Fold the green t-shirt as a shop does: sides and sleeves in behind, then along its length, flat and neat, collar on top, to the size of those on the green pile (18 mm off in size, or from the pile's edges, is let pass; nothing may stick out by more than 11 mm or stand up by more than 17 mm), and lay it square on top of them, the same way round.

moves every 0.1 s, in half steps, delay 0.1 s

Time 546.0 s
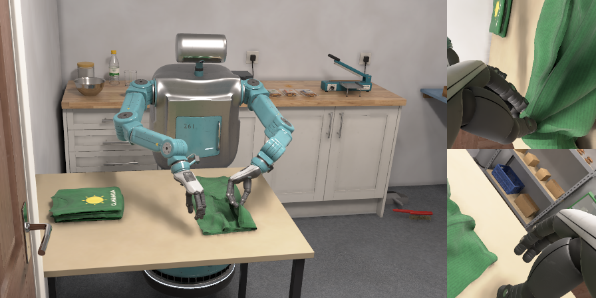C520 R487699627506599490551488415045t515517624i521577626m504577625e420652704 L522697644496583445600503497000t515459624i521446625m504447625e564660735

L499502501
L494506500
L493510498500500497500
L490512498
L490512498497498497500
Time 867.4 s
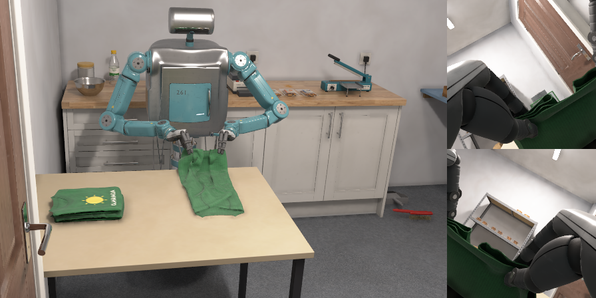C520 R476693755548562438524423441000t514536626i517551625m504549626e379689827 L507693759479562424499578563000t513464626i517449626m504448626e576675853

R504472477517498503500 L505474479517502503500
R505472476517498503500 L507472478517502503500
R507470475515498505500 L505470476515502502500
R505472473515498505500 L504470475515502502500
R504472472515498505500 L505472473515502502500
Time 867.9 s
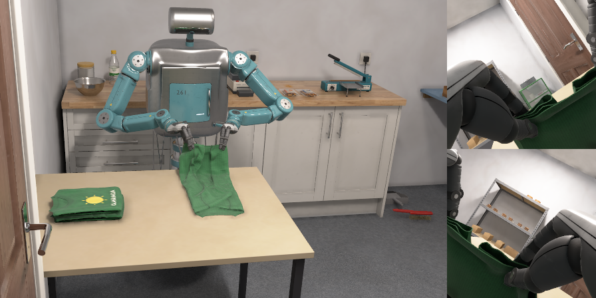C520 R477686749547572448527433431000t514536626i517551625m504549626e380683813 L508686753476571434499568574000t513464626i517449626m504448626e579668845

R504470472514496503500 L507470472514502503500
R507470472514496503500 L508472471514502503500
R507472469515498505500 L507472469515502502500
R507474466515498505500 L507474469515502502500
R507476466514498503500 L507474469515504502500e506456465
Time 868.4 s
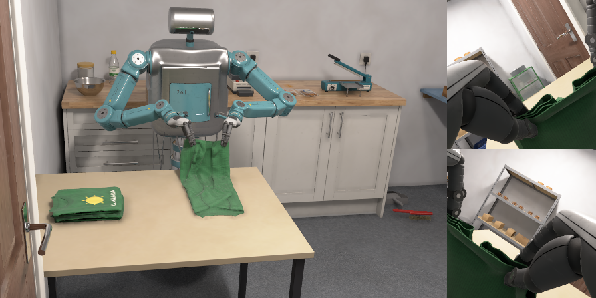C520 R479679742545580460532443424000t514535626i517551625m504548626e382676800 L509679746474579445499557582000t513464626i517449626m504448626e581659836

R507476466514498503500 L507478466515504502500e504456466
R507478466514498503500 L507478466513502502500e503460468
R507478463514498503500 L507480466513502502500e498466469
R507480463511496503500 L508480465513502502500
R507478463511496503500 L508478465513502502500
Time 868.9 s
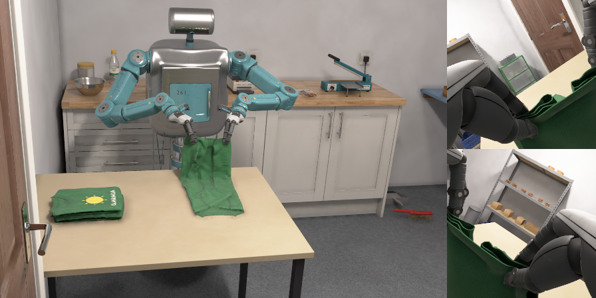C520 R481674733544585471535454418000t514535626i517551625m504548626e385668790 L511674737471585456501547589000t513464626i517449626m504448626e581649828

R507482463511498503500 L508480465511502500500
R509482462511498503500e517464471 L507482463511502500500
R507486461511498503500 L509486462511502500500
R507488461510498502500 L507488463510502502500
R507494463508498503500 L508492465510502502500
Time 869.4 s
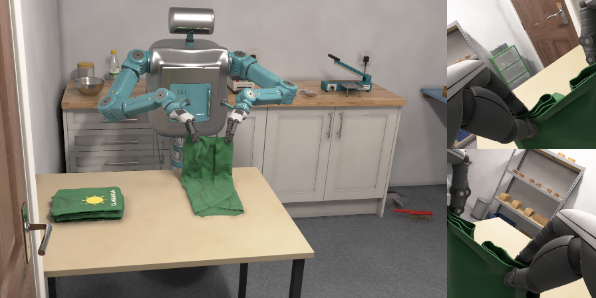C520 R482670724542589480538463415000t514535626i517551625m504548626e390659783 L513670728470589465502537593000t513464626i517449626m504448626e578642821

R508496465508498503500 L508494465510502502500
R507498466508498503500 L507496466508502500500
R507500466507498502500 L507500466508502500500
R507502466506500503500 L508502468507502502500
R507502466506500503500 L507500469506502500500
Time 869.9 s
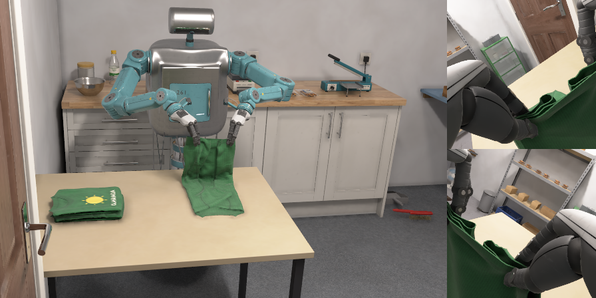C520 R484670715540591487540470413000t514535626i517551625m504548626e396654779 L514669720468591473504530595000t513464626i517449626m504448626e574637815

R507502469504498502500 L507502469506502500500e481482479
R507502469506498500500 L505502470506500500500
R505504470504500502500 L507504472506500500500
R507504472504500502500 L507506472506502500500
R505504473504498502500 L505506473
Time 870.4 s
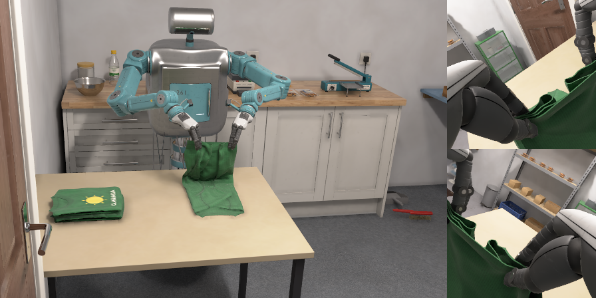C520 R486670707539592492541475412000t514535626i517551625m504548626e402650777 L516670712467592478505524597000t513464626i517449626m504448626e568634810

R504504475504498502500 L505504476503500500500
R504506477504500502500 L504504477503500500500
R504506480 L504504480503500500500
R502504487501500501500 L502504487
hold
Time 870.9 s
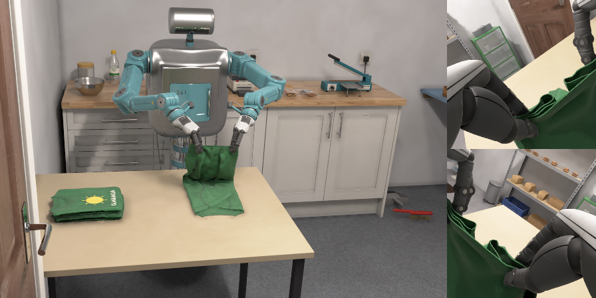C520 R487672702538593495542478412000t514535626i517551625m504548626e407647775 L517672707467592481505522597000t513464626i517449626m504448626e563634807

hold
hold
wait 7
R500500503 L501500501501500499500 B501500500
L501500504 B502500500
R500500506 L498500507 B503500500
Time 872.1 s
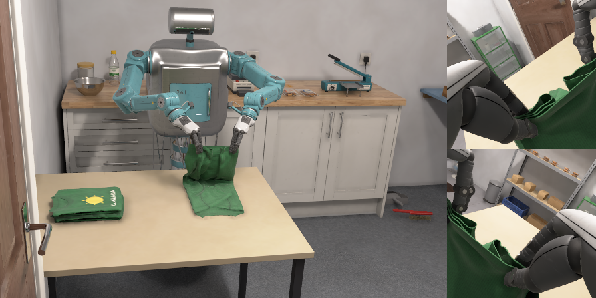C520 R487672702537593495542478412000t514535626i517551625m504548626e407647775 L517672707468593481505522597000t513464626i517449626m504448626e563634807

R498500510 L497500508 B504500500
R497500511 L497500511 B505500500
R497502511 L498500513 B506500500
R497502514 L497500514 B508500500
R497500517 L497500517 B509500500
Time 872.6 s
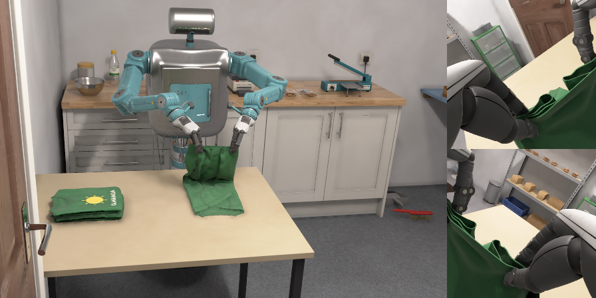C520 R487672702537593495542478412000t514535626i517551625m504548626e405649773 L517671707468593481505522597000t513464626i517449626m504448626e566634805

R495500518 L495502518 B509500500
R495500521 L495502521 B509500500
R495500524e480502502 L496500523 B510500500
R495500524 L495500524 B512500500
R495500524 L495500524e518496513 B513500500
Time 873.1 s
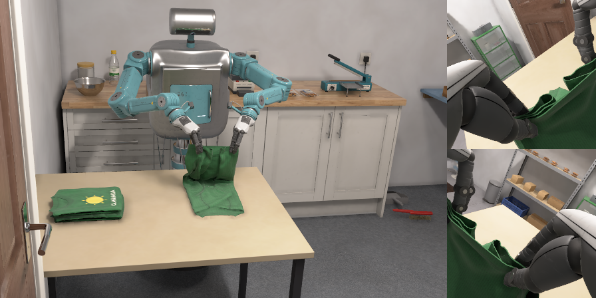C520 R487672702537593495542478412000t514535626i517551625m504548626e402650768 L517671707468593481505522597000t513464626i517449626m504448626e571635803

R495502527 L493500525501502501500e518496513 B513500500
R493500528 L493500528e518498513 B513500500
R493500528 L493500531 B514500500
R495500530 L493500531 B515500500
R493500531 L493500531 B515500500
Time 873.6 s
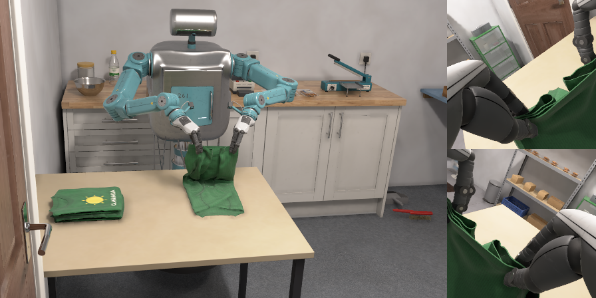C520 R487672702537593495542478412000t514535626i517551625m504548626e399653763 L517672707467593482506521597000t513464626i517449626m504448626e578635799

R492500532 L493500531 B516500500
R492500532 L492500532 B516500500
R492500532 L492500532 B517500500
R493500534 L492500535 B517500500
R492500535 L493500537 B517500500
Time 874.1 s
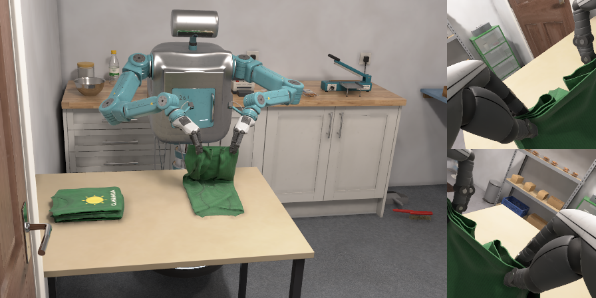C520 R487672702538593495542478412000t514535626i517551625m504548626e396656756 L517671707467593482506522597000t513464626i517449626m504448626e583636794

R492500535 L493500534 B517500500
R493500537 L493500534 B517500500
R493500534 L492500535 B517500500
R493500534 L492500535e512498513 B517500500
R492500535 L492500535e512496513 B517500500
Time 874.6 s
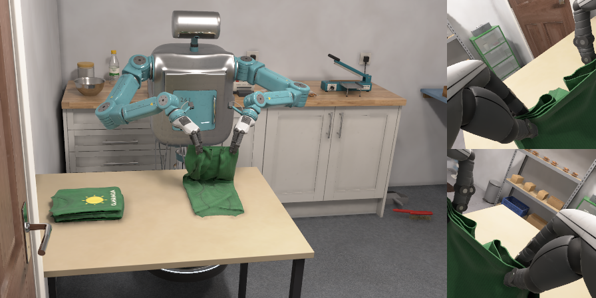C520 R487672702538593495542478412000t514535626i517551625m504548626e393658749 L517671707467593482506521597000t513464626i517449626m504448626e589637789

R492500535 L492500535 B517500500
R493500534 L492502535 B516500500
R493500534 L493500534 B516500500
R493500534 L492500532 B516500500
R493500531 L493500531 B515500500
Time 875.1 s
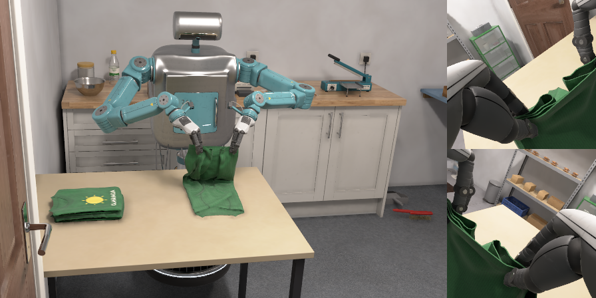C520 R487672702538593495542478412000t514535626i517551625m504548626e392660743 L517671707467593482506521597000t513464626i517449626m504448626e593637784

R493500531e486498505 L495500530 B515500500
R493500531 L493498531 B514500500
R493500528 L493500528 B514500499
R495502527 L493500525 B513500499
R495500524 L495500524 B513500500
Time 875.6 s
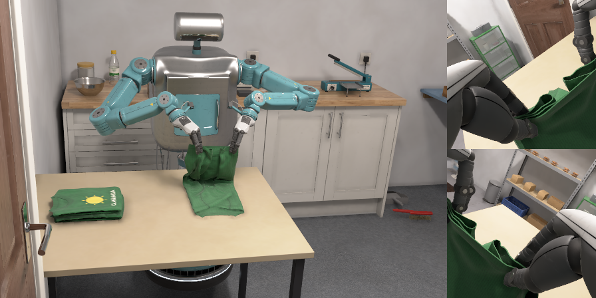C520 R486672702537593495542478412000t514535626i517551625m504548626e390660737 L517672707467593482506521598000t513464626i517449626m504448626e597638778

R495500524 L495500524 B512500501
R495500524 L495500524 B511500500
R495500521 L495500521 B510500500
R495500518 L496500520 B509500500
R497500517 L497500517 B508500500
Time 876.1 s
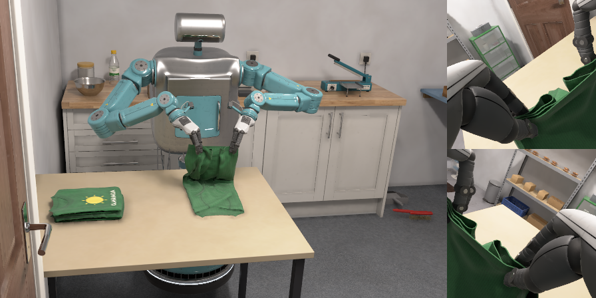C520 R487672702537593495542478412000t514535626i517551625m504548626e390661733 L517671707467593482506521598000t513464626i517449626m504448626e599639775

R498500515 L497500514 B507500500
R497500514 L497500514 B506500500
R497500511 L497500511e501494501 B506500500
R498500510 L498500510 B505500500
R498500507 L498500507 B503500500
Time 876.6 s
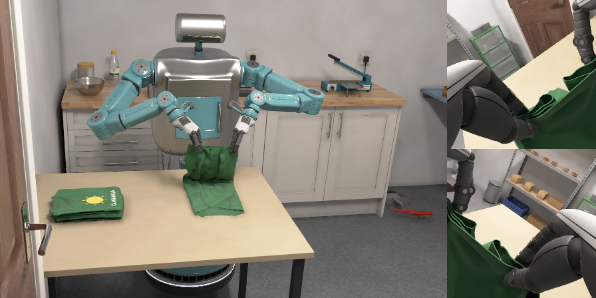C520 R487672702537593495542478412000t514535626i517551625m504548626e390662730 L517672707467593482506521598000t513464626i517449626m504448626e600638772

B502500500
L498498504
R500500500
L500500500
hold
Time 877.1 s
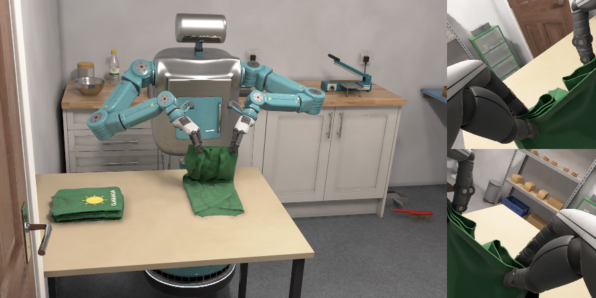C520 R487672702537593495542478412000t514535626i517551625m504548626e390662730 L517672707467593482506521598000t513464626i517449626m504448626e600639772

hold
hold
R500494494503500500500 L502496496503500500500
R502490490504500502500 L502492490506500500500
R503488486506500503500 L502490485506500500500
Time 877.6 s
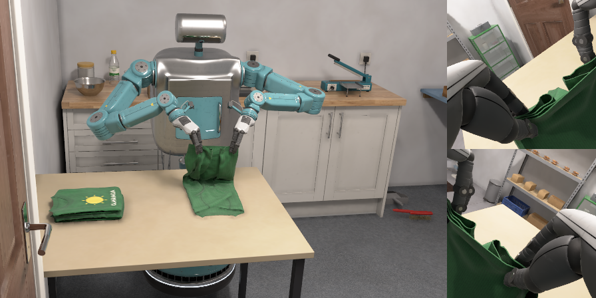C520 R487671701537593497542480412000t514535626i517551625m504548626e391661729 L517671706467593484506519598000t513464626i517449626m504448626e600638771

R505488482506500503500 L503490483506500500500
R504486480507500502500 L505490482507498502500
R505488479507500502500 L504492480508498500500
R505492476508498503500 L504496477510500499500
R504494475508498503500 L505498476508500500500
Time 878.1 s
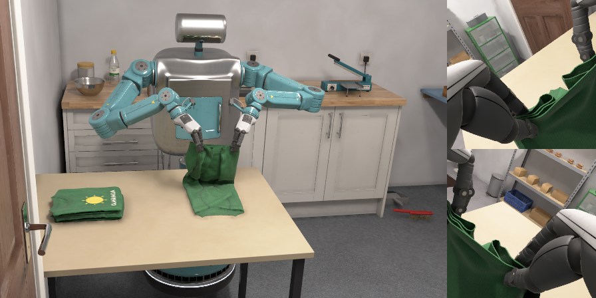C520 R488668696535594503543486411000t514535626i517551625m504548626e394658725 L518669701467594490505513599000t513464626i517449626m504448626e598635768

R505498473508500503500 L505500473508500500500
R507502472508500503500 L507502472508500500500
R508504468508500503500 L505504470511500500500
R507506466511500503500 L507508469511500500500
R507508466511500503500 L507510469510500502500
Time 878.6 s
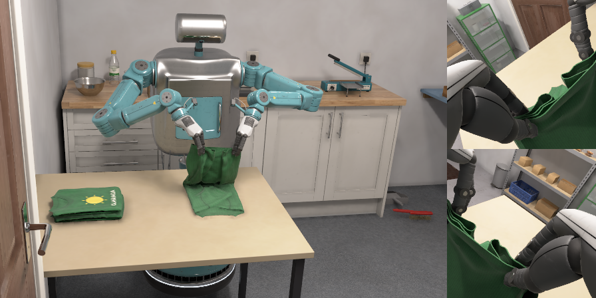C520 R489669688532594511544495410000t514535626i517551625m504548626e398655722 L519670694467594498505504600000t513464626i517449626m504448626e595634764

R506510468508500503500 L505512470508500500500
R507514469508502503500 L507516472508498500500
R505518470508500503500 L505520473508500500500
R505522470508500503500 L505522473508500500500e485498484
R507526472508500503500 L505524473508500500500
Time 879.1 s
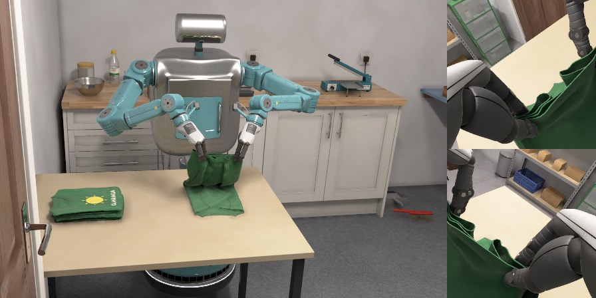C520 R491673681529594519544504410000t514535626i517551625m504548626e403654721 L520674687466594506505495600000t513464626i517449626m504448626e591634759

R507526475506500503500 L507522475508498500500
R505524476506500503500 L505524476506500500500
R504524477506500503500 L505522479506500500500
R504524477504502502500 L505524482506500500500
R504524480504502502500 L503524483
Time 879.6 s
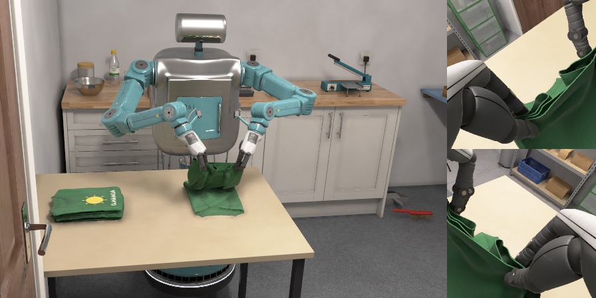C520 R492679674527593524543510411000t514535626i517551625m504548626e408654720 L522680682465593512505489599000t513464626i517449626m504448626e587636756

R503522483504500502500 L503522483503500500500
R505522485504500502500 L503520486504500499500
R503520486 L503518486504500499500
R503518489503500500500 L502518487503500500500
R502516490 L502516490
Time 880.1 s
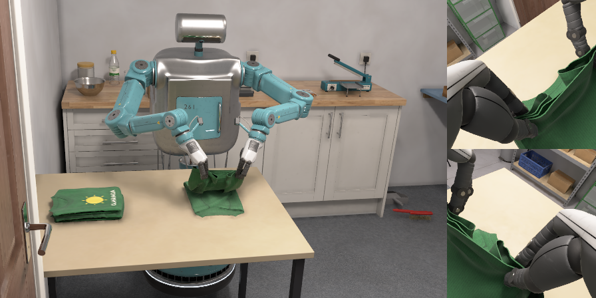C520 R493685671526593527543514411000t514535626i517551625m504548626e411655719 L522685678466593515505486599000t513464626i517449626m504448626e584638754

R502510493501500501500 L502510496501500501500
hold
hold
hold
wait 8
R499504499501500501500 L500502497501500499500
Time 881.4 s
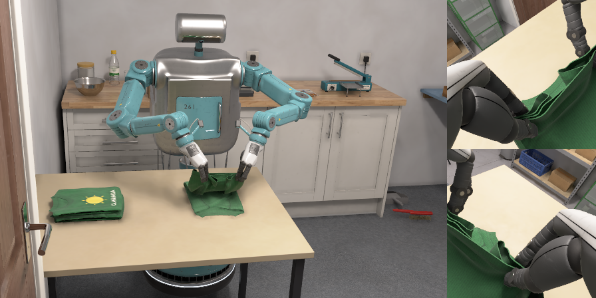C520 R493686670526593528543515411000t514535626i517551625m504548626e412655719 L523687677465592516505485599000t513464626i517449626m504448626e584639753

R499506496503500500500 L499506493503500500500
R499508493503500500500 L498508491503500500500
R500510492503500500500 L499510493503500500500
R500512492 L499512493
R500514492501500501500 L499514493503500500500
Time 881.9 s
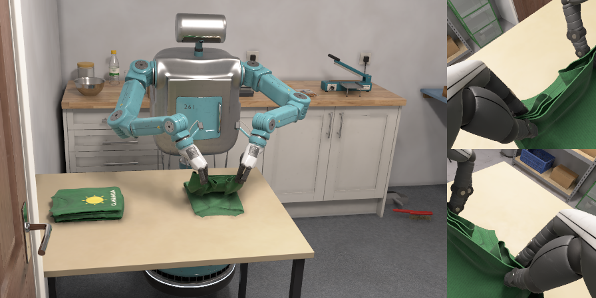C520 R493688668525592530543517411000t514535626i517551625m504548626e413655719 L522689676465592518505483598000t513464626i517449626m504448626e581639752

R499514490503500503500 L498514491503500500500
R500514492504500502500 L499514490503500500500
R500516492504500502500 L499514490503500500500
R500518492504500502500 L499514490504500499500
R500516492504500502500 L502516490506500500500
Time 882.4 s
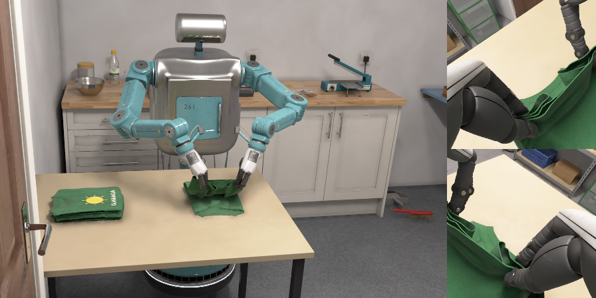C520 R493692666524591533543520412000t514535626i517551625m504548626e416655719 L522693673466592521505480598000t513464626i517449626m504448626e578641750

R502518493 L502518490
R502518493504500502500 L502518490504500502500
R502518493504500502500 L500516492
R503516492504500502500 L500516492504500499500
R505516493504500502500 L502516493504498499500
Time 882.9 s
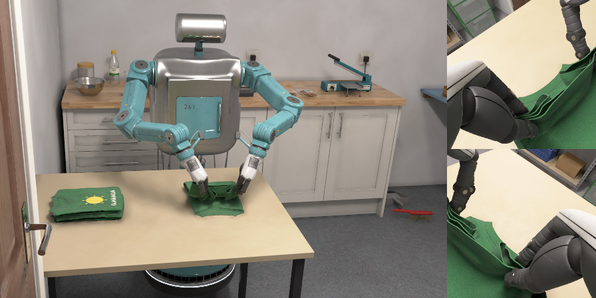C520 R493697664523590536543524413000t514535626i517550625m504548626e420655719 L522697671465591524506476597000t513464626i517449626m504448626e574642748

R503516494504500502500 L502516493506498500500
R503516494 L503516494
R503516494501500501500 L500516494503500500500
R502518496501500501500 L500516494503502500500
R500516497 L502516496
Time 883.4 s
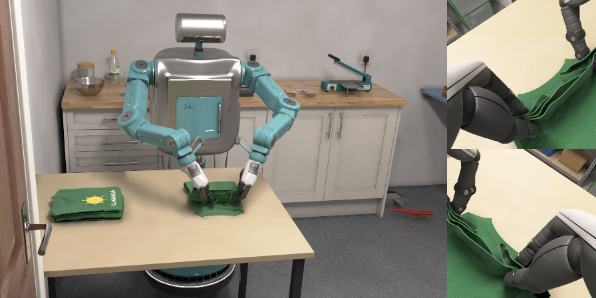C520 R494701663522590539542527414000t514535626i517550625m504548626e423655719 L522701670465589528505473596000t513464626i517449626m504448626e570644746

R501516499 L503514497
R501514499 L501514499
R501514499 L501512499
L501508499
hold
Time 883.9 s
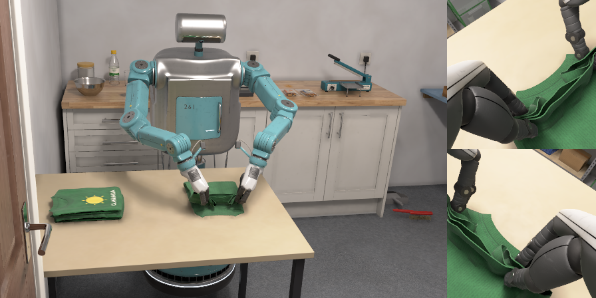C520 R494704663522590539542527414000t514535626i517550625m504548626e425655719 L523704669465589528506472596000t513464626i517449626m504448626e568645746

hold
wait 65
R500502497 L500500497
R502502496 L500500494
R502500493 L502500493
R500500492 L502500493
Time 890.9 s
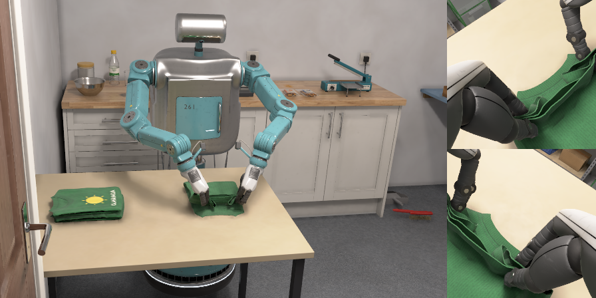C520 R494705662522590539542527414000t514535626i517550625m504548626e425655719 L523704668465589528506472596000t513464626i517449626m504448626e567645746

L502502493
R500500494 L500502494
hold
hold
R500500500501500501500
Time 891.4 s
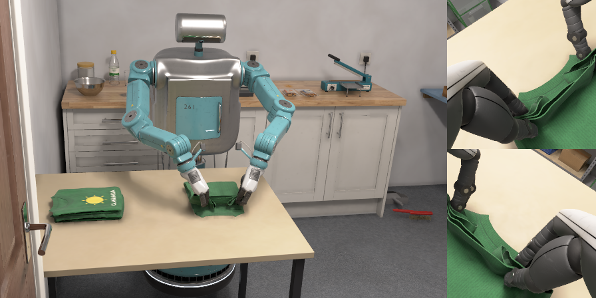C520 R494705661522590539542527414000t514535626i517550625m504548626e427654719 L523705667465589528506472596000t513464626i517449626m504448626e566645745

hold
hold
hold
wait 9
R500502497494500497500t503524491 L500500497494500500500
R502502496490500495500t502517494i503490497m500499498 L500502494489500500500t503483493i503510496m501502497
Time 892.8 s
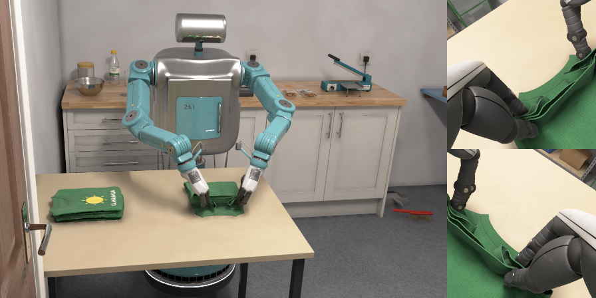C520 R494705661521590539542527414000t514535626i517550625m504548626e426654719 L523705667465590527506473596000t513464626i517449626m504448626e566645745

R503502494487500495500t501501497i504506500m500511499 L500502494486500499500t502500498i504495500m500490499e519500509
R503502494486500494500t500488499i502517500m500525502 L500502494486500499500t502513499i502484500m500486500
R500502494486500494500t500485499i501520500m501519500 L500500494486500499500t501516500i502479500m500482500
R500502494486500494500t500486500i501518499m501514499e479508503 L500502494486500499500t500514500i501482499
R502502496487500495500t500494500i501508500m500505499 L500502494486500499500t500506500i501492500
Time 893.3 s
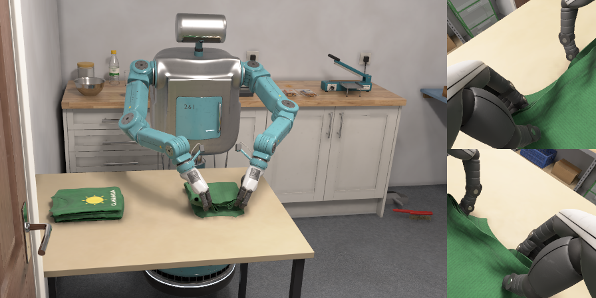C520 R495705659526592528543515411029t515525624i521568626m504569626e422658720 L523705665466592516506485599029t515476625i521432626m504432625e570646748

R502502496487500495500m500502500 L500502494486498499500
R503500492486500494500 L499502493486500499500
R502500490486500494500 L502502490486500499500i500501500
R503500489487500495500 L500502489486500499500
R503500489487500495500 L500500489486500499500
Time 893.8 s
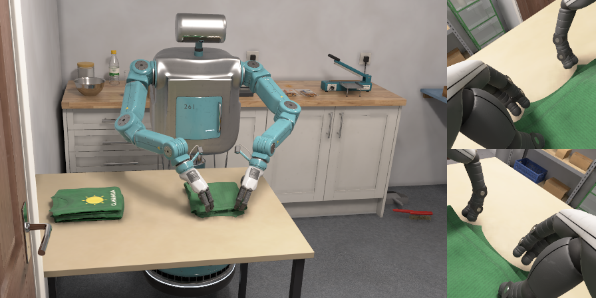C520 R495705656530594517544502410037t515521624i521573626m504572626e419660722 L524706663466594504505497600037t515479625i521427626m504427625e573648750

R502500490485500495500 L500500492485500498500
R500502494485500495500 L502500493485500498500
R500502494487500495500 L502502493486500499500
R500500492487500495500 L503500492486500499500
R500500489487500495500 L503500489489500500500
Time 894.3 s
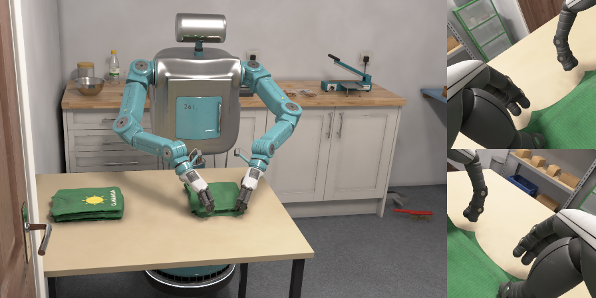C520 R496705654534594505544489411037t515521624i521573626m504572626e416663723 L524706660467594492505511599037t515479625i521428626m504427625e574650752

R502500487490500495500 L503500489490500501500
R501500486 L503500486494500500500
R502502485 L503502486
R502502485 L502500485
R503502486 L503502486
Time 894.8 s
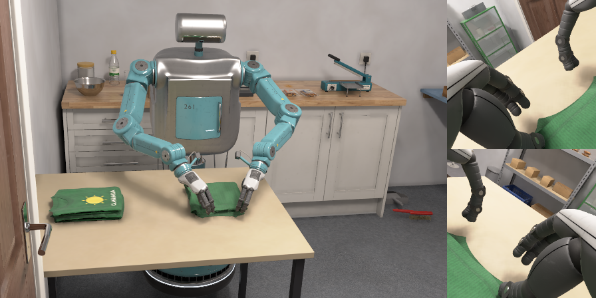C520 R496706650536593500543483411037t515521624i521573626m504572626e418662723 L525706656467593486505516599037t515479625i521428626m504427625e573651751

R503498486 L503498486
R503494486 L503496486
R502494485 L502494485
R501496486 L503494486
R500496492 L502496490
